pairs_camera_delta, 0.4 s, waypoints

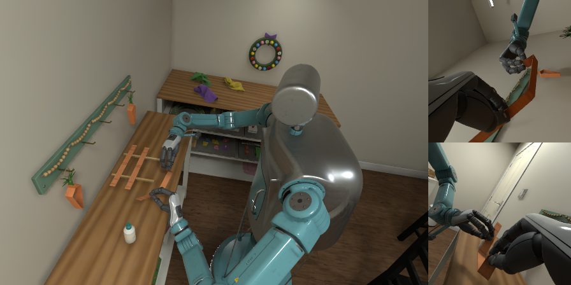R -185 100 960, -13 99 5, -30 1 -95, 0, tips 16 41 124, 21 52 125, 4 53 125. L -220 195 868, -89 -27 36, -27 96 4, 0, tips 15 -42 123, 21 -52 125, 3 -51 125. Base. Camera 825, 14 -77 -62

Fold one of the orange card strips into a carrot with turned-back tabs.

R: position x=-2 y=+25 z=-11 rotation rx=+12.5 ry=-0.2 rz=-3.0 thumb thumb_x=+1 thumb_y=+8 thumb_z=-3 index index_x=-1 index_y=-7 index_z=-3 middle middle_x=+0 middle_y=-4 middle_z=-2 | L: position x=+7 y=+2 z=+0 rotation rx=-15.7 ry=-4.1 rz=+5.2 thumb thumb_x=+6 thumb_y=-34 thumb_z=-19 index index_x=-3 index_y=+23 index_z=-13 middle middle_x=+2 middle_y=+16 middle_z=-10 | base forward=+0 left=+0 turn_left=+0.0
